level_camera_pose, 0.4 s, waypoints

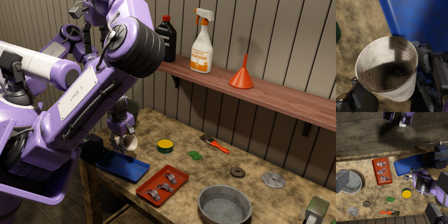R -178 295 856, 0 100 0, -52 0 86, 128. L -162 778 1113, 8 96 26, -59 26 -77, 71. Camera 881, 2 48 88, 100 -4 0
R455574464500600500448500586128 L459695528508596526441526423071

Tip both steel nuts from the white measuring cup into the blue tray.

L452698525495592538430524433066
